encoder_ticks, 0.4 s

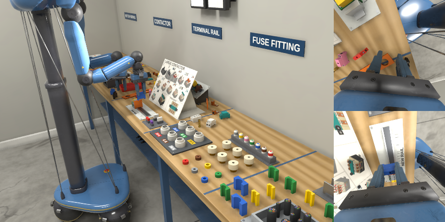R joints -5 -5 115 0 -110 -100, 398 -191 987, 0 -1 -100, -97 -26 0, 31. L joints -36 -15 118 0 -103 105, 289 59 951, 1 -1 -100, -93 37 -1, 40. Torso joints 833. Base. Camera 251 -2064 1623, 14 91 -38, 98 -19 -8
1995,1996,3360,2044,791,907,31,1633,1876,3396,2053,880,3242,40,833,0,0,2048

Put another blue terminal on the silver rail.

1923,1964,3309,2050,874,985,0,1808,1726,3495,2049,926,2883,40,833,0,0,2048
